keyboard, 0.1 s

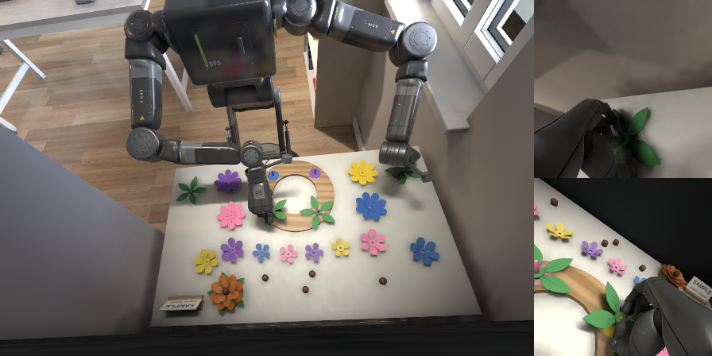R -85 830 333, 10 99 -4, 3 -4 -100, 6, tips 18 31 106, 19 61 108, 6 43 70, -10 41 62, -22 40 56. L 379 868 484, 0 100 0, -79 0 -62, 15, tips 17 -26 106, 17 -68 107, 6 -43 74, -10 -40 66, -22 -39 59. Base. Camera 868, -10 87 49, 99 12 0

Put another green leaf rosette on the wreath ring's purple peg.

R> f6 x2
